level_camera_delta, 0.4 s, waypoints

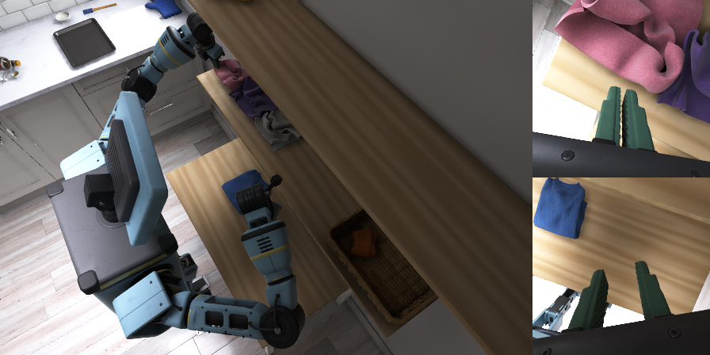R -14 987 455, 15 94 30, 89 0 -45, 30. L -211 969 1088, 15 97 18, 74 1 -68, 4. Base. Camera 2236, -1 87 50, 100 1 0

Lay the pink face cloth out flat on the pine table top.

R500500500 L486522555509512491534 B500500500
